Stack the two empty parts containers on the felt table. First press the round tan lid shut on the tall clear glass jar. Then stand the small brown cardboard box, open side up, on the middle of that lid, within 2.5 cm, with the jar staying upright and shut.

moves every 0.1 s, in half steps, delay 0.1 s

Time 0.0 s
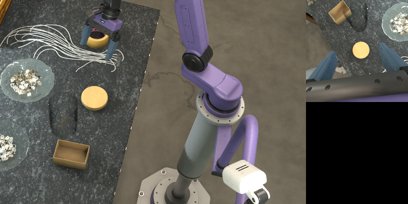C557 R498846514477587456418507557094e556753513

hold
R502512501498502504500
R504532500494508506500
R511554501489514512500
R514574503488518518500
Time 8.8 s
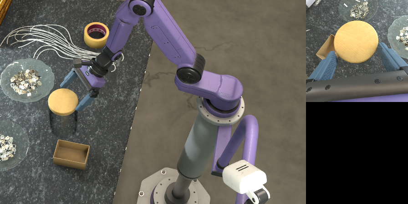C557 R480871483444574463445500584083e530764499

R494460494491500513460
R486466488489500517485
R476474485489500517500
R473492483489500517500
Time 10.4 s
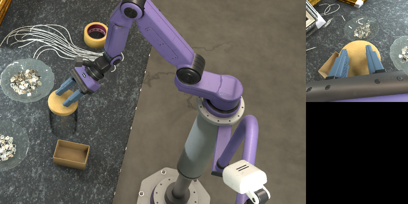C557 R472869478430555454445500584040e522771501

R505484498
R508478486505492496500
R519482469508484493500
R534484450514474491500
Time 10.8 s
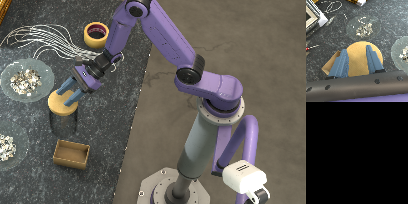C557 R474865475435560453440499580040e527765498

R546486432519464490500
R554496422521458486500
R557510420522456485500
R554532425524456486500
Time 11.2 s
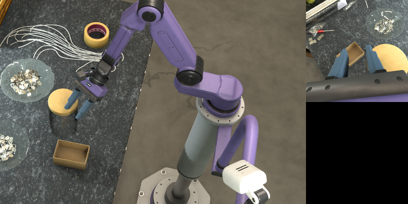C557 R486864458458573446419495558040e534759487

R550554434523456487500
R541572449521456486500
R532584465521458486500
R523588478517466489500
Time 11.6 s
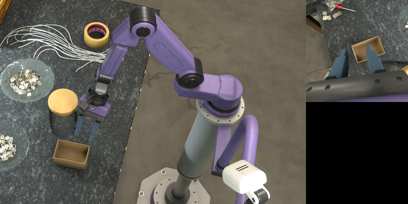C557 R495880446484585450404497527040e524766477

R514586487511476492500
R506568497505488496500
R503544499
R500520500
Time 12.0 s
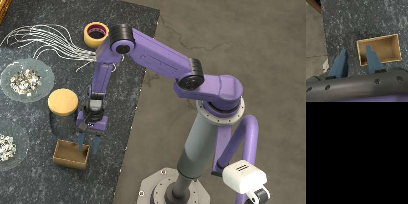C557 R497895445493588453401500515040e514778473

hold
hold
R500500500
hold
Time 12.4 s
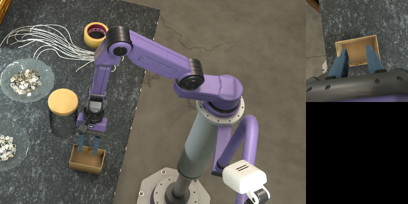C557 R497895445492588453401500516040e513779473

R503502499
R514506496
R526512494
R521528495
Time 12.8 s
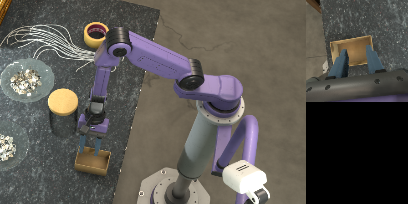C557 R500897444493588453401500516040e513780472

R508542498502500501478
R503546499
R500542500500500500500
R500530500
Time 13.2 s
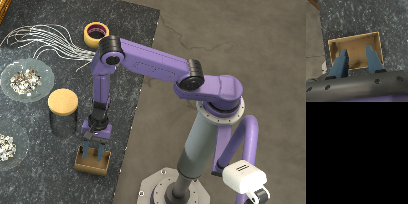C557 R501906444492588454401500516026e508788470

R500520500
R498510499
hold
R500500500
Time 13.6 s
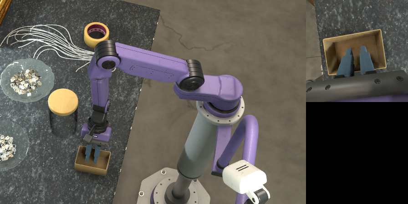C557 R501909443492588454401500516018e506791470

R502500501500500500489
hold
R500500500
hold
hold
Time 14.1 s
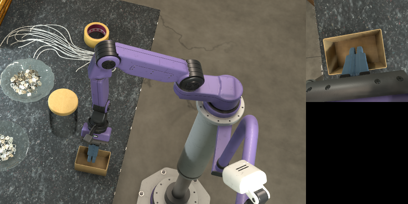C557 R501909443492588454401500516004e506791470

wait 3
R503478499498500499500
R505456498493500501536
R517444493478500504500
R529440488460500506500
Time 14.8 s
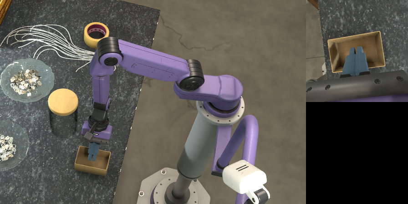C557 R502903443492586450401500516004e509785473

R543450487455500507500
R553464486456502506500
R548480487463502505500
R534492491473500504500
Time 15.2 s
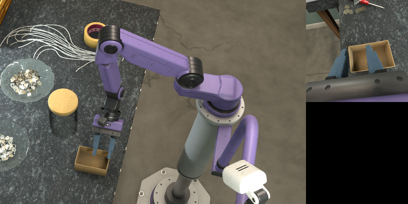C557 R512893440487565425401500517040e506791483

R519498494486500501500
hold
hold
hold
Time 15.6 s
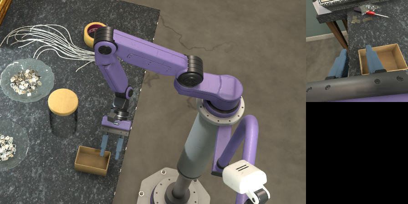C557 R515892439486558420402500517040e505794485

R500522496500498500500
R499544493500498500478
R500550491
R499548493
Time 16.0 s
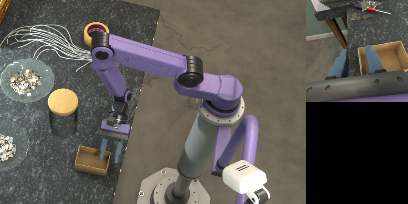C557 R515900438487558419401500516040e502803484

R499540497500500500500
R500526500
R500512500
hold
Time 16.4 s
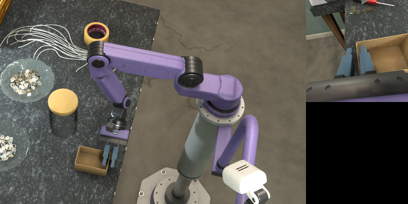C557 R515906437487557419401500516018e500809483

hold
R500500500500500500489
hold
hold
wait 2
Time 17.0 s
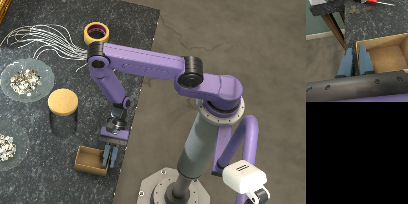C557 R515906437487557419401500516007e500810483

hold
R500500500500500500497
hold
hold
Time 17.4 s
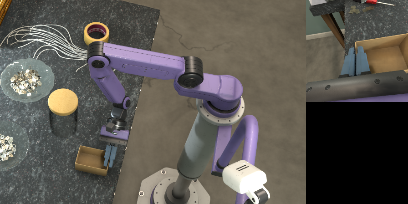C557 R515906437487557419401500516006e500810483

R501482498
R502460496
R502438496500502500500
R504418497500504500500
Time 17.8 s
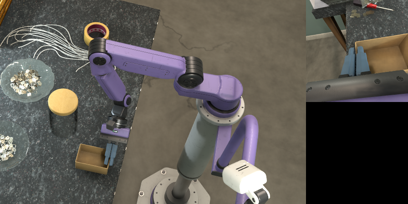C557 R515898437486558419401500517006e502801482

R500404500500508500500
R496404503500510500500
R493432505498508499500e549424497
R494464503e540460497
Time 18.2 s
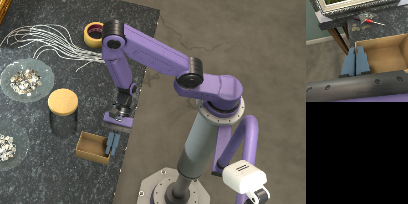C557 R515880437482558421403500522006e510783482

R496476503497502501500e535474498
R499478502499504502500e527478501
R498480504e523478503
R496482503500502500500e522480505
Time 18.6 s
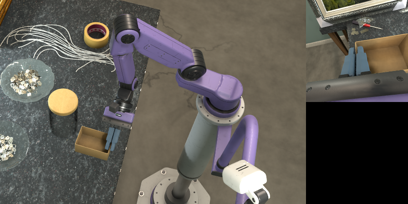C557 R514874438480557421403500525006e519774482

R495480504e524480506
R496480503500502500500e526478507
R496480503500504500500e527480508
R496480503e527480508
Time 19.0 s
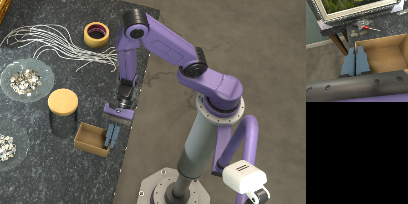C557 R513870438478557421404500527006e525769483

R488464514500504500500e545466522
R472436530500510500500e578446545
R456428547500512500500e588450561
R442442562499512502500e562470563
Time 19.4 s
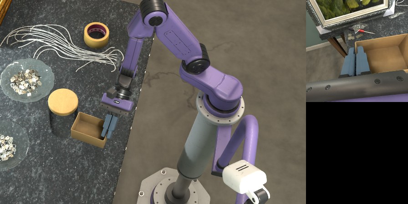C557 R508858445473558423406500533006e540760492

R431468572500512500500e522492555
R429492577500512500500e491510550
R433510573500510500500e473522545
R440520565
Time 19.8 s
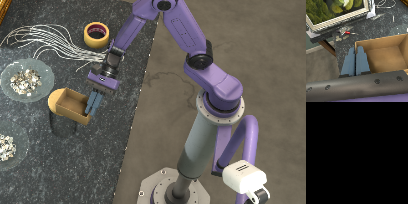C557 R493855461467558425409500541006e541761503

R453524549
R470522534
R483518518
R492516507500502500500
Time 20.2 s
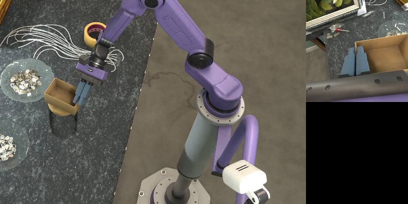C557 R485860470467557425409500541006e534766508

R496510503
R500504500
hold
hold
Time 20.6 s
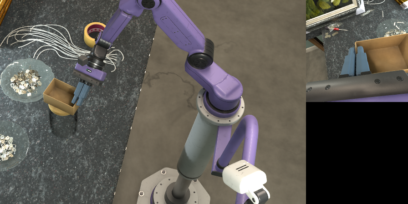C557 R485861470466557426409500542006e533767509

R500500500
R500500500500500500526
hold
hold
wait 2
